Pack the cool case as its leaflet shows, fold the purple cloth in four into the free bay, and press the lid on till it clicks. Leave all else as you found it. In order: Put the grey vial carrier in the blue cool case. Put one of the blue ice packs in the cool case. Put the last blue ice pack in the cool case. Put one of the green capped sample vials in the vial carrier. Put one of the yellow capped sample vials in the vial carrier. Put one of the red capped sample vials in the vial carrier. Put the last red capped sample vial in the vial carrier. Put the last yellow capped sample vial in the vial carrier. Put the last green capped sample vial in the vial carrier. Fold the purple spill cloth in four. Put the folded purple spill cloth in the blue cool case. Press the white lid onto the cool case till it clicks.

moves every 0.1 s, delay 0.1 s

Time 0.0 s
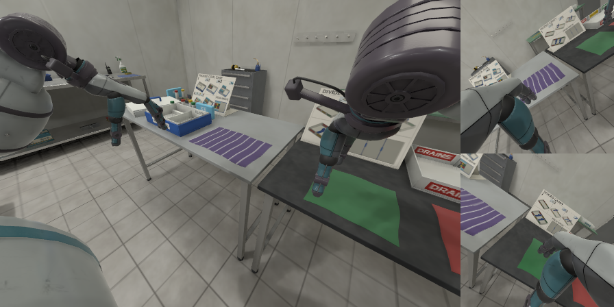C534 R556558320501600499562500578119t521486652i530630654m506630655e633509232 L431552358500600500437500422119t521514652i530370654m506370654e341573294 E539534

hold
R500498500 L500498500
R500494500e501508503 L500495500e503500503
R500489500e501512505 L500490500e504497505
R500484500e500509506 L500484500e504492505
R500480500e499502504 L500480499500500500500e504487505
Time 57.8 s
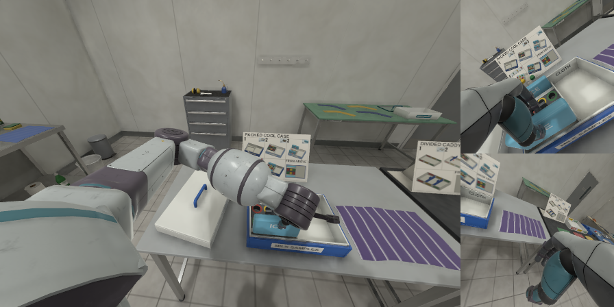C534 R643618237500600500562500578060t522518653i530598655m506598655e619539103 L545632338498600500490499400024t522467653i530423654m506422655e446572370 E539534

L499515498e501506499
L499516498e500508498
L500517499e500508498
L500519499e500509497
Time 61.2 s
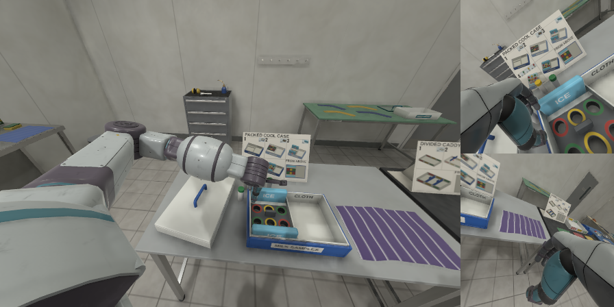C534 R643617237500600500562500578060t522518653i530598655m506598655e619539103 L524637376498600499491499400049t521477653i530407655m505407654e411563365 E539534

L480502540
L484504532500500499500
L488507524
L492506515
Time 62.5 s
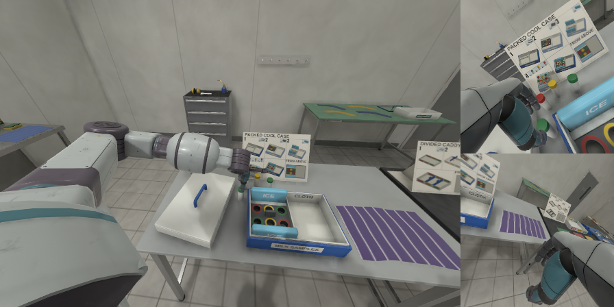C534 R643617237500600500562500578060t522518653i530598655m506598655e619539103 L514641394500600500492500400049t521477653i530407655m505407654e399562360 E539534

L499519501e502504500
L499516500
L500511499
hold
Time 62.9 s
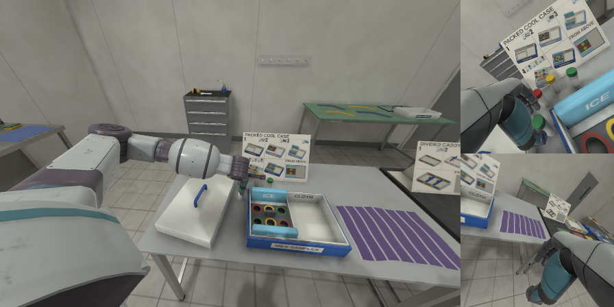C534 R643618237500600500562500578060t522518653i530598655m506598655e620539103 L513651395500600500492500400049t521477653i530407655m505407654e401564360 E539534

hold
hold
L500500500t500496500i500503500m500503500
Lt500494500i500505500m500505500
hold
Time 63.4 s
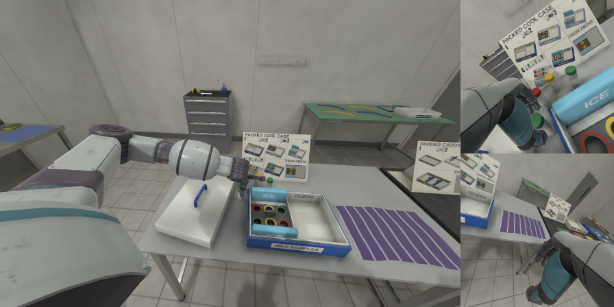C534 R643618237500600500562500578060t522518653i530598655m506598655e620539103 L514652395500600500492500400049t521477653i530407655m505407654e401564360 E539534

Lt500496500i500505500m500505500
Lt500497500i500505500m500505500
Lt500497500i500505500m500505500
Lt500497500i500505500m500505500
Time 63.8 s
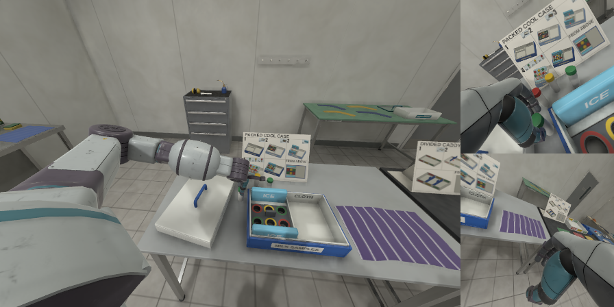C534 R643618237500600500562500578060t522518653i530598655m506598655e620539103 L514652395500600500492500400035t521470653i530415655m505414654e401564360 E539534

Lt500496500i500505500m500505500
Lt500496500i500505500m500505500
Lt500501500i500505500m500505500
Lt500498499i500501499m500500499
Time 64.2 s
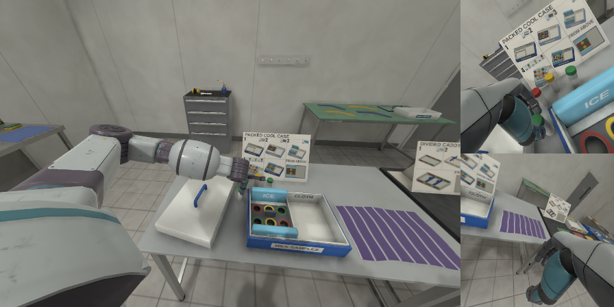C534 R643618237500600500562500578060t522518653i530598655m506598655e620539103 L514652395500600500492500400027t521467653i530420655m505420655e401564360 E539534

Lt501492498i500503499m501500499
Lt501486497i499504498m501501499
Lt501490498
L500493500t500493499
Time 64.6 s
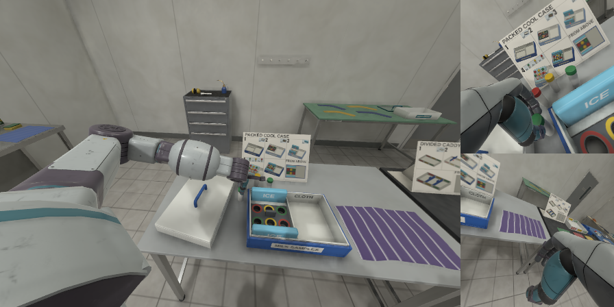C534 R643618237500600500562500578060t522518653i530598655m506598655e620539103 L514652395500600500492500400025t522466653i530421654m506420654e401564360 E539534

L500482500i500505499m500503499
L500468500
L499457500
L500449499e493482499
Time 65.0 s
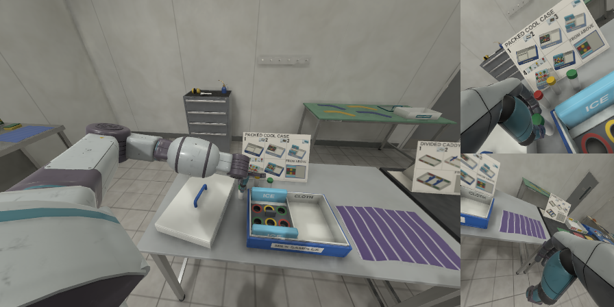C534 R643618237500600500562500578060t522518653i530598655m506598655e620539103 L514645394500600501491501400025t521466653i530421654m506420654e400562360 E539534

L501447496t501491498i500506498m500504499e495481500
L506450488t501490498i500507498e500484502
L511458475t501489498e506489505
L516469463e515494508
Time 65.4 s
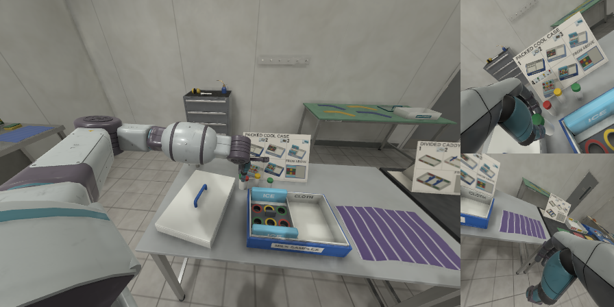C534 R643618237500600500562500578060t522518653i530598655m506598655e620539103 L514625393500600501492501400025t522466653i530421654m506420654e397556359 E539534

L520481455e522498511
L522492451e528503512
L522503450e533506513
L520512454
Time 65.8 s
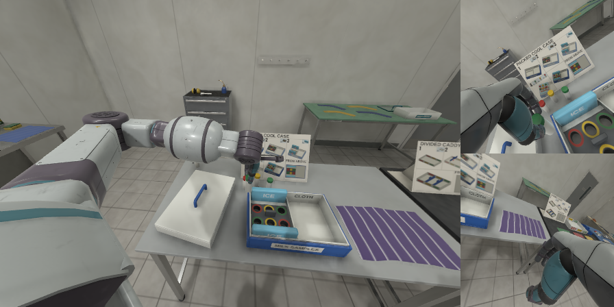C534 R643618237500600500562500578060t522518653i530598655m506598655e620539103 L521616376501600501492501400024t522466653i530421654m506420654e405554363 E539534

L517519461
L513524471
L509528479
L506531486e513514502
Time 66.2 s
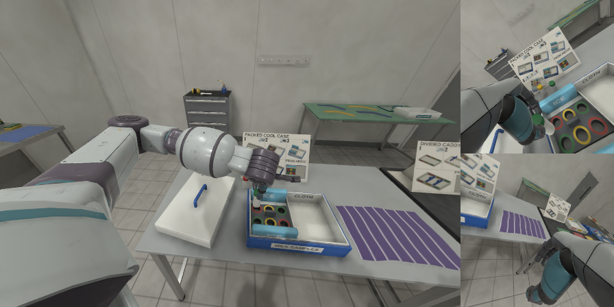C534 R643618237500600500562500578060t522518653i530598655m506598655e619539103 L528622360500600501492501400024t522466653i530421654m506420654e417560367 E539534

L504532491e508513501
L503530495e505512500
L501528497e502511500
L500519500e500508499
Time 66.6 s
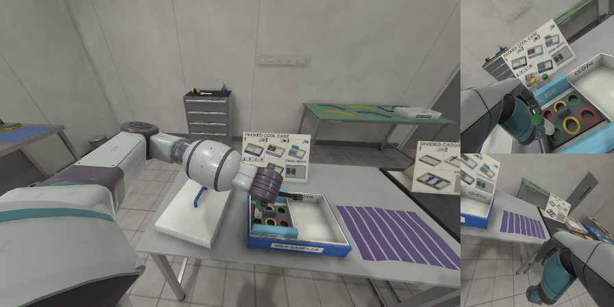C534 R643618237500600500562500578060t522518653i530598655m506598655e620539103 L530635356500600500492500400024t522466653i530421654m506420654e421565367 E539534

hold
L500501500
hold
hold
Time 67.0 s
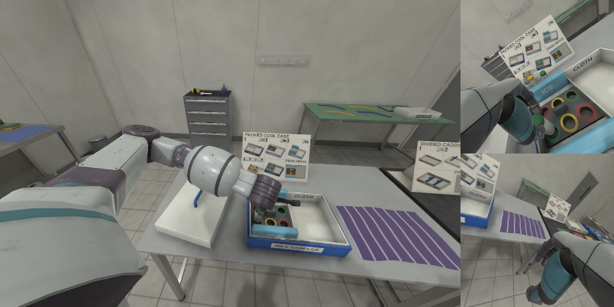C534 R643618237500600500562500578060t522518653i530598655m506598655e620539103 L531640356500600500492500400024t522466653i530421654m506420654e422567367 E539534

L500500500
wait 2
L500502501497500500500
L501505502494500501500
L501509502495500501500
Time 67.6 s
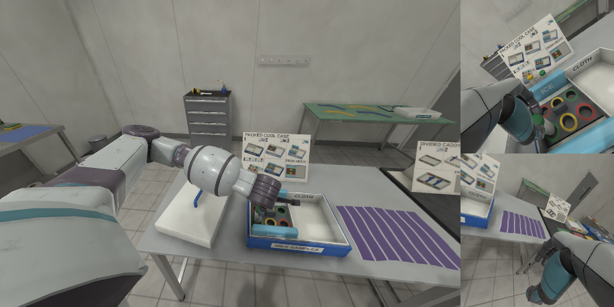C534 R643618237500600500562500578060t522518653i530598655m506598655e620539103 L531640356500600498492498400024t522466653i530421654m506420654e421568367 E539534

L501512501
L500514500
L500514500
L500514500
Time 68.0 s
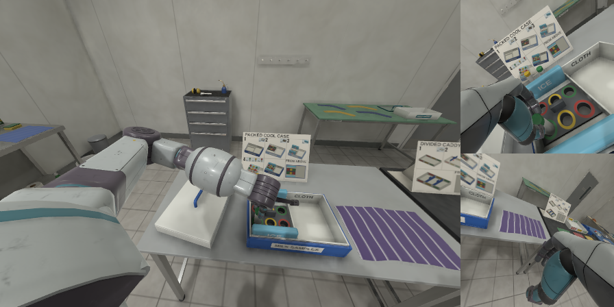C534 R643618237500600500562500578060t522518653i530598655m506598655e620539103 L531644356499600495492495400024t522465653i530421654m506420654e421569367 E539534

L500513500
L500509500
Lt501493498i500504499m500503499
Lt501492498
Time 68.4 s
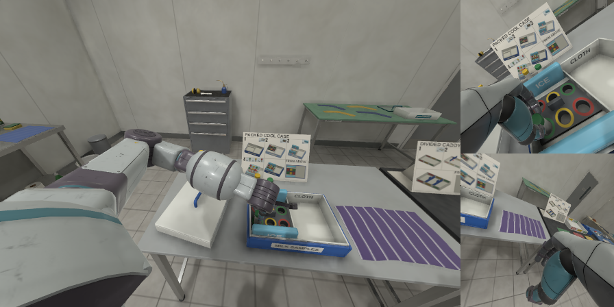C534 R643618237500600500562500578060t522518653i530598655m506598655e620539103 L531649357499600495492495400024t522466653i530421654m506421654e422571366 E539534

Lt501490498i500505499m500503499
Lt501489497i499506499
L500500501
hold
hold
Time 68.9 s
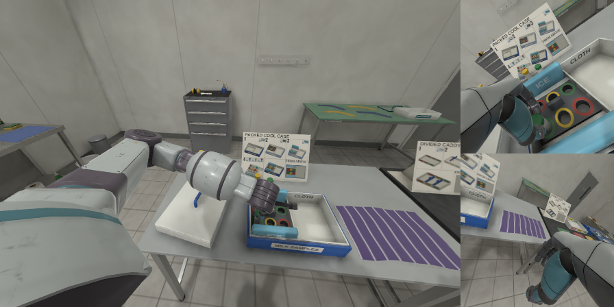C534 R643618237500600500562500578060t522518653i530598655m506598655e620539103 L531649356499600495492495400024t522466653i530421655m506421654e422571366 E539534

hold
hold
L500500500
hold
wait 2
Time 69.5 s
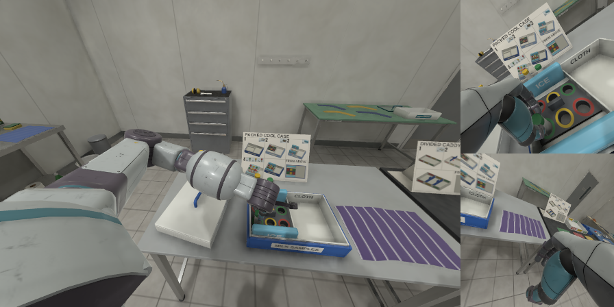C534 R643618237500600500562500578060t522518653i530598655m506598655e620539103 L531648357499600495492495400024t522465653i530421655m505420654e422571366 E539534

Lt500492498i500505498
Lt500497500i500502500m500501500
Lt500501500i500499500m500499500
hold
Li500499500m500499500
Lt500501500i500499500m500499500
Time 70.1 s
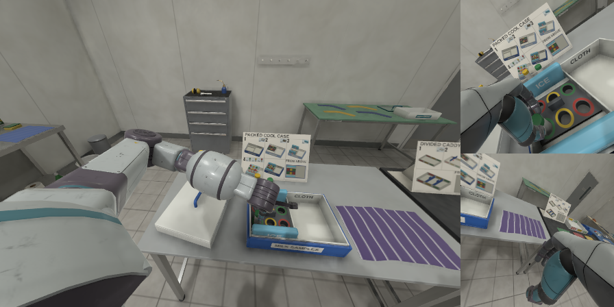C534 R643618237500600500562500578060t522518653i530598655m506598655e620539103 L531648356499600495492495400027t522467653i530420655m505419654e422571366 E539534

Lt500502500i500497500m500497500
Lt500505500i500495500m500496500
Lt500504500i500496500
Lt500502500i500498500
L500499500
